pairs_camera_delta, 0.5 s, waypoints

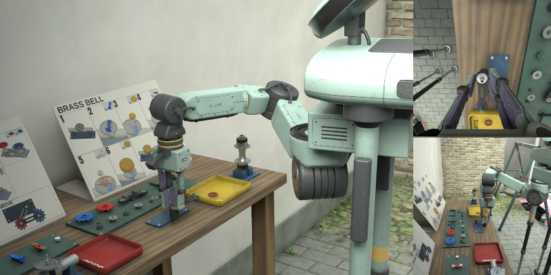R -82 163 1512, 5 95 30, -79 -15 59, 27. Camera 675, -4 -95 -30

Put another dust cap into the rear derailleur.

position x=-17 y=-22 z=+6 rotation rx=-0.1 ry=+0.0 rz=+0.0 grip=+4
